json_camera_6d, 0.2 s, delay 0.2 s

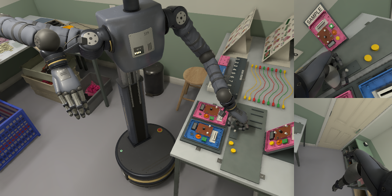R -231 15 705, 7 73 68, 51 56 -65, 96, tips 15 -12 123, 21 106 124, 4 106 125, -13 107 122, -28 104 102. L 484 167 1103, 6 73 69, -89 -27 37, 9, tips 18 -30 107, 18 -64 108, 7 -43 74, -10 -40 66, -22 -39 60. Base. Camera 1740, -7 -73 -68
{"right": {"position": [-0.231, 0.015, 0.705], "rotation": [0.857, -0.396, 0.331, 0.510, 0.560, -0.652], "gripper": 0.096, "thumb": [0.015, -0.012, 0.123], "index": [0.021, 0.106, 0.124], "middle": [0.004, 0.106, 0.125], "ring": [-0.013, 0.107, 0.122], "little": [-0.028, 0.104, 0.102]}, "left": {"position": [0.484, 0.167, 1.103], "rotation": [-0.455, 0.632, -0.627, -0.888, -0.272, 0.370], "gripper": 0.009, "thumb": [0.018, -0.030, 0.107], "index": [0.018, -0.064, 0.108], "middle": [0.007, -0.043, 0.074], "ring": [-0.010, -0.040, 0.066], "little": [-0.022, -0.039, 0.060]}, "base": [0.000, 0.000, 0.000]}

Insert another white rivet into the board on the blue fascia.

{"right": {"position": [-0.231, 0.015, 0.705], "rotation": [0.857, -0.396, 0.331, 0.511, 0.560, -0.652], "gripper": 0.096, "thumb": [0.015, -0.012, 0.123], "index": [0.021, 0.106, 0.124], "middle": [0.004, 0.106, 0.125], "ring": [-0.013, 0.107, 0.122], "little": [-0.028, 0.104, 0.102]}, "left": {"position": [0.483, 0.169, 1.104], "rotation": [-0.454, 0.631, -0.629, -0.889, -0.269, 0.371], "gripper": 0.009, "thumb": [0.018, -0.030, 0.107], "index": [0.018, -0.064, 0.108], "middle": [0.006, -0.043, 0.073], "ring": [-0.010, -0.040, 0.066], "little": [-0.021, -0.039, 0.060]}, "base": [0.000, 0.000, 0.000]}
